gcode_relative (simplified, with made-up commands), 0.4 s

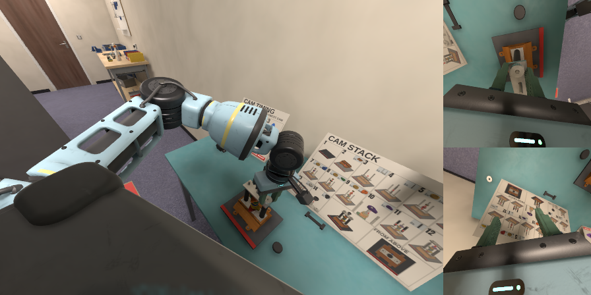R 445 -345 320, 0 0 -100, -18 98 0, 70. L 387 24 165, 0 0 -100, -66 75 0, 34. Base. Camera 93 39 597, 68 35 -65, 46 -89 0

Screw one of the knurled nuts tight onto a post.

T2 G91 G1 X-0.7 Y-0.2 Z-0.4 A0.1 B0.1 C23.8 S21.5
